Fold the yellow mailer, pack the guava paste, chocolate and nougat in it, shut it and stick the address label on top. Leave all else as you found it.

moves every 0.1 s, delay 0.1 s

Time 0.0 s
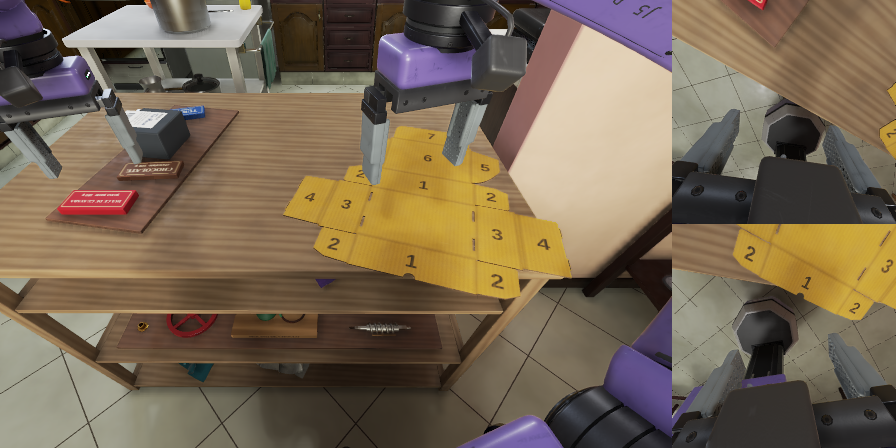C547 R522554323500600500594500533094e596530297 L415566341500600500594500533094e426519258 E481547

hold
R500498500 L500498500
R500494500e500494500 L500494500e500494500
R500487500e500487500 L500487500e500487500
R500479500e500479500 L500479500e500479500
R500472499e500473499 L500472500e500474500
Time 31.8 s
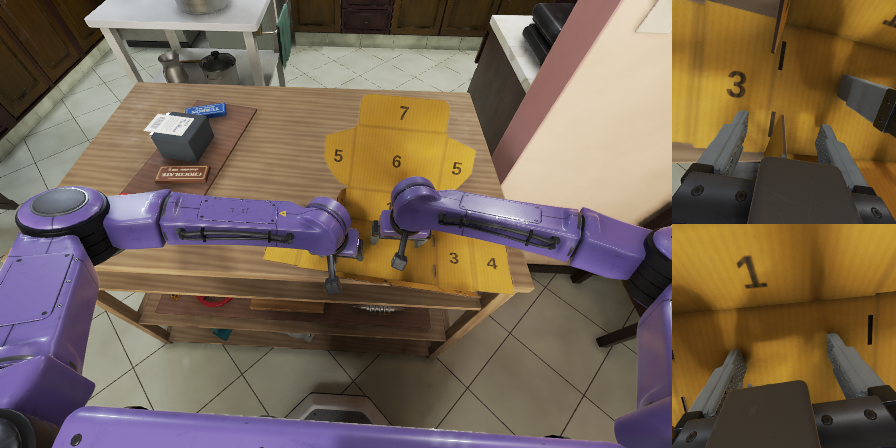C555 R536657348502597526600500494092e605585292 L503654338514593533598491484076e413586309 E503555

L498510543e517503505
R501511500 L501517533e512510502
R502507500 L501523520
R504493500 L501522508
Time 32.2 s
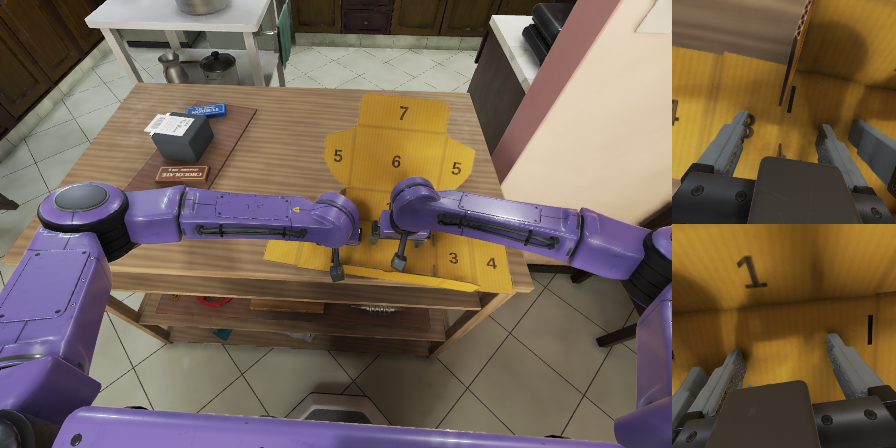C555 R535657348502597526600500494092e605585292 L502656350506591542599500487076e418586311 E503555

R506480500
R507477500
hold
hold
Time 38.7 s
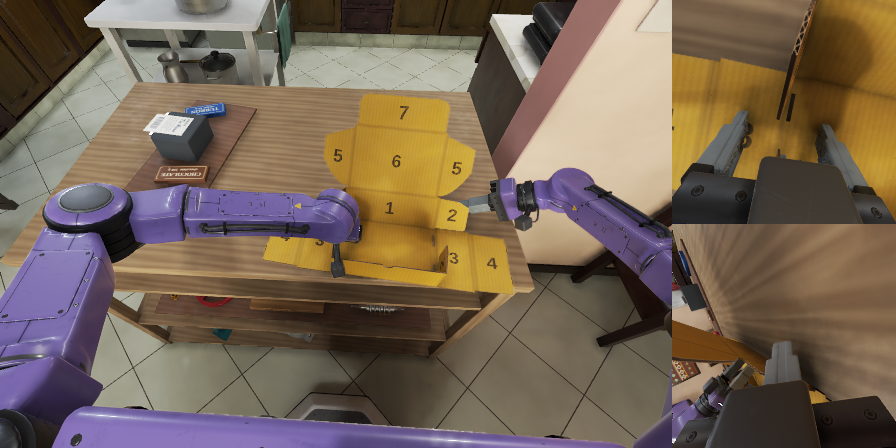C555 R576653368422557525555582484000e619590275 L502657351505591541599500487076e419586311 E503555

R486497455498502498500
R473495456498502497500
R458491464498503496500e517488470
R445492480498504496500
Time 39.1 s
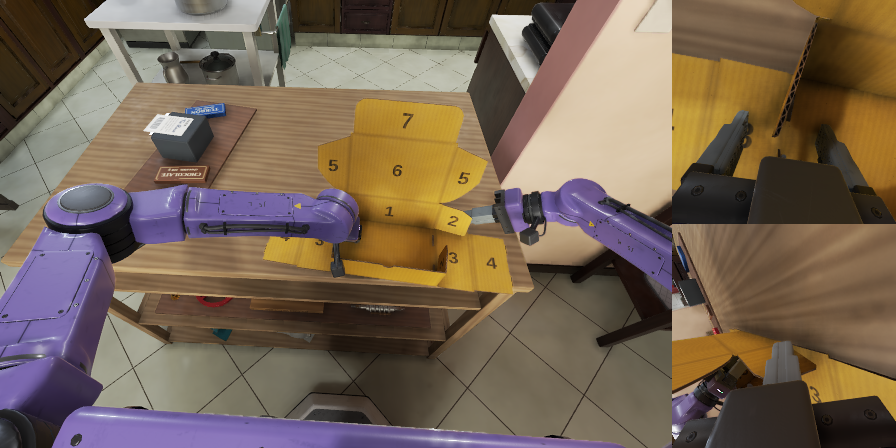C555 R574649357424559526556581481000e626586266 L501657351505591541599500487076e419587311 E503555

R438496493498504496500
R449503506498505496500
R460510513498505497500
R471514517498505497500
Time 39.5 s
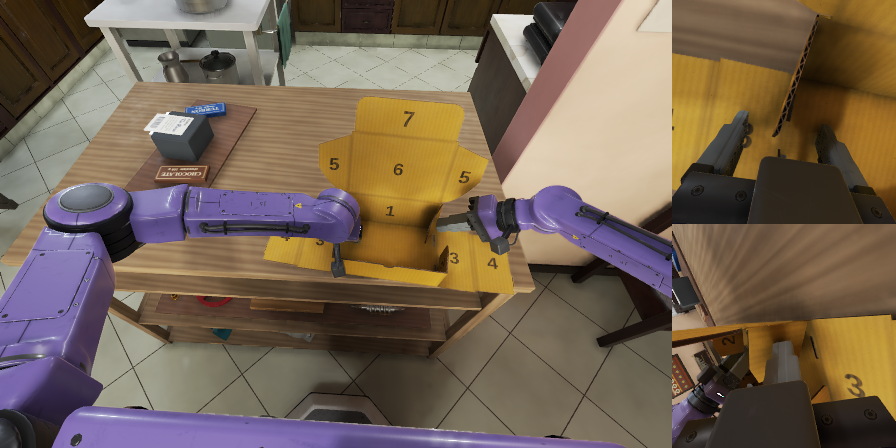C555 R557648352428563529559577477000e628584264 L502657351505591541599500487076e420586311 E503555

R479516518498504496500
R488512514499503497500
R496506506
R510495489
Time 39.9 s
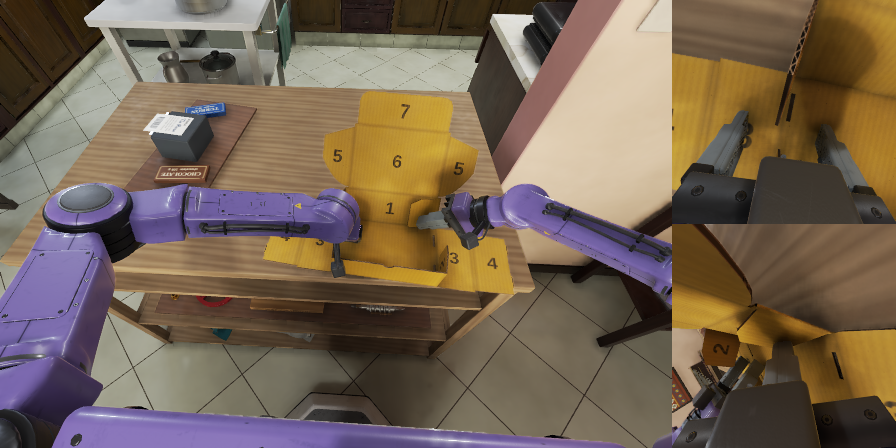C555 R549651356432567531561575473000e624584271 L502657351505591541599500487076e419586311 E503555

R525486475
R541480472
R550478480500500501500
R543476499502499506500
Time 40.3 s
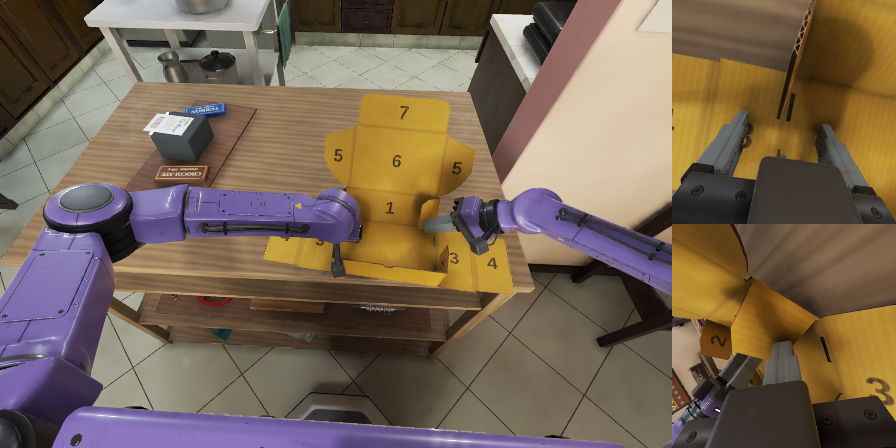C555 R555648351433567531561574472000e628582264 L502657351505591541599500487076e420586311 E503555

R529474516504498512500
R516473527506497516500
R509473532507497518500e494512511
R500476533508497519500e491516516
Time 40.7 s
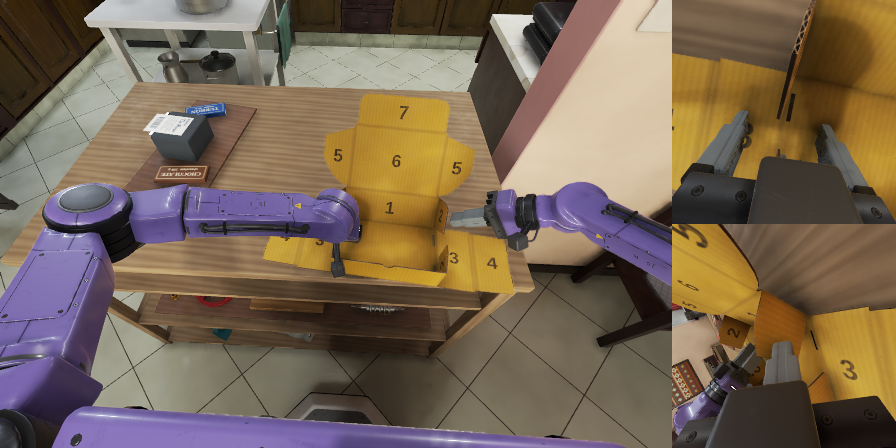C555 R566640352426559532554581476000e630581259 L502657351505591541599500487076e419586311 E503555

R492481533508497519500e487520522
R483486532508497520500
R477492531508497519500
R476508523
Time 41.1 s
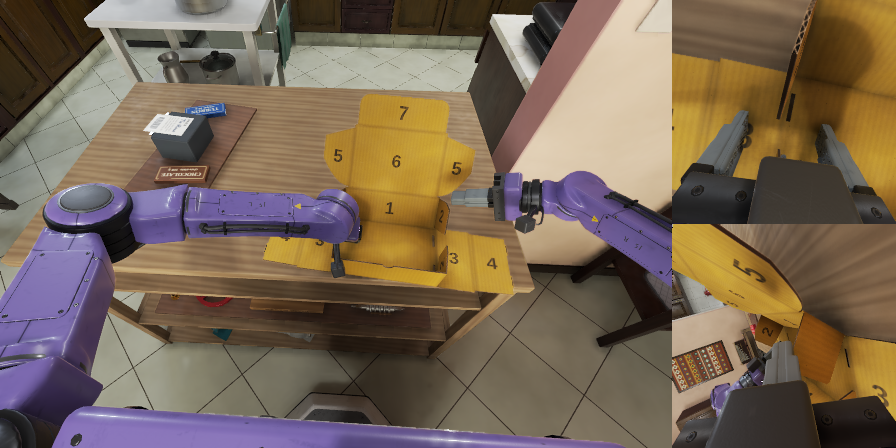C555 R564633362415540534537592485000e626586265 L502657351505591541599500487076e419587311 E503555

R477522511
R482520489501500503500
R486512468
R490507453
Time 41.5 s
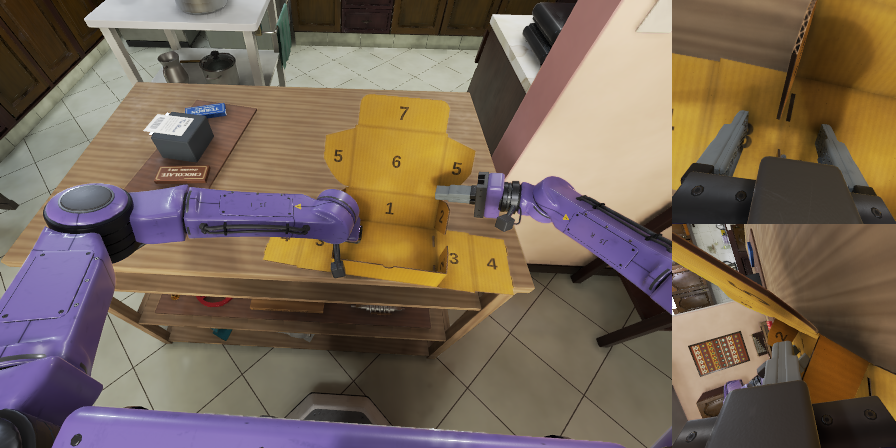C555 R557637366410528534526596490000e622593271 L502657350505591541599500487076e420587310 E503555

R491511448
R494512458
R497509472500500500500 L499515499502501500460
R499505485 L500510501502501500460
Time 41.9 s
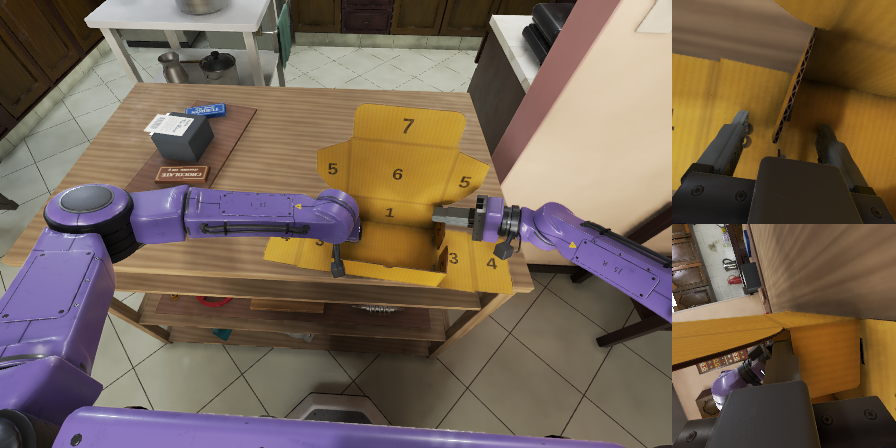C555 R554639352410527534526596490000e628590261 L502657351505591541599500487076e419587311 E503555

L500505504502501500460
L499504504503500500460
L499503504503500500462
hold
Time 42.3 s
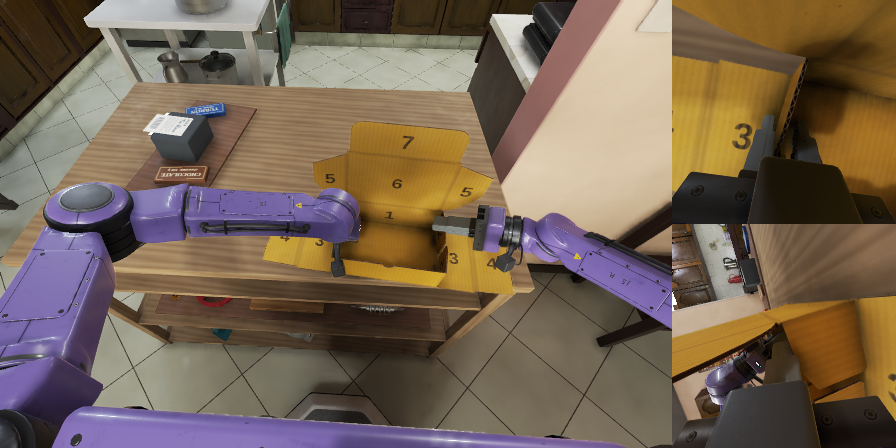C555 R554639348410527535526596491000e629589257 L502657351505591541599500486009e419586310 E503555

hold
hold
R514491494
R530483487499500499500
R547483481498501496500
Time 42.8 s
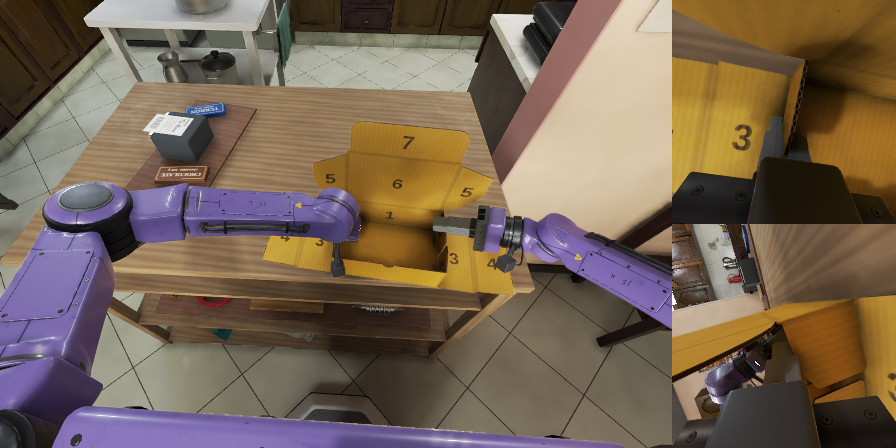C555 R554639347410527534526596491000e629589256 L502657351506591541599500486006e420586310 E503555

R555491478497502493500
R560503478496503491500
R562511479495503490500
R563516481495504490500
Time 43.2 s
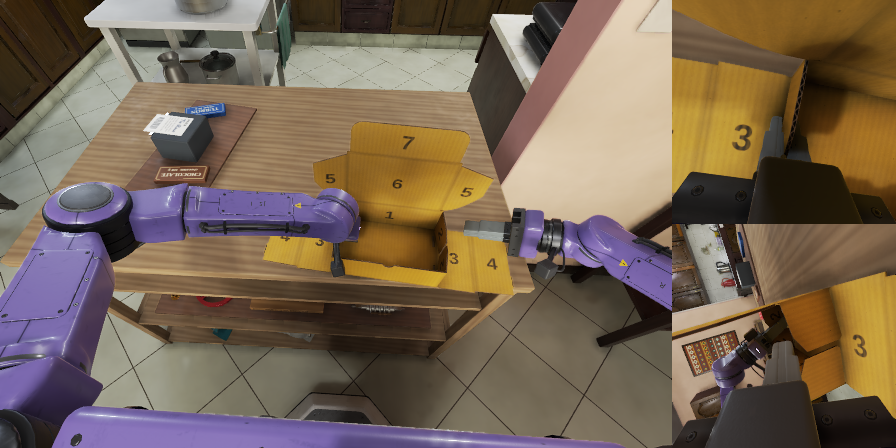C555 R570635341413533535531594488000e633582247 L502657351506591541599500486006e419586310 E503555

R563519482495504490500
R562522483495504490500
R559526484495503490500 L499504502502499499500
R548536487495503490500 L499502502501499493500
